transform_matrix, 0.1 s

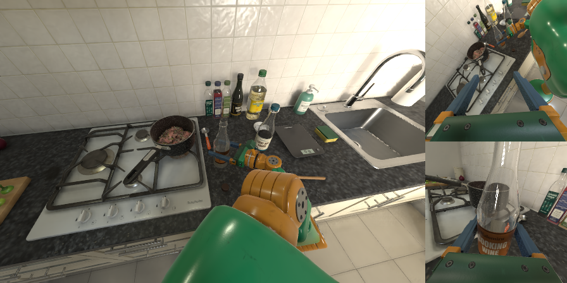R 307 -389 1007, 98 7 -18, 7 -100 2, 65. L 261 68 1307, 17 -73 -67, -95 7 -31, 80. Camera 97 -66 1463, 39 -55 -74, -82 -58 0
right matrix: 0.174 0.074 0.982 0.307 0.029 -0.997 0.070 -0.389 0.984 0.016 -0.176 1.007; gripper: 0.065
left matrix: -0.267 -0.950 0.165 0.261 -0.683 0.065 -0.728 0.068 0.680 -0.307 -0.666 1.307; gripper: 0.080

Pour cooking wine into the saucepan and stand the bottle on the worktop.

right matrix: 0.175 0.073 0.982 0.306 0.025 -0.997 0.070 -0.389 0.984 0.013 -0.176 1.007; gripper: 0.055
left matrix: -0.267 -0.949 0.166 0.260 -0.682 0.065 -0.728 0.068 0.680 -0.308 -0.665 1.307
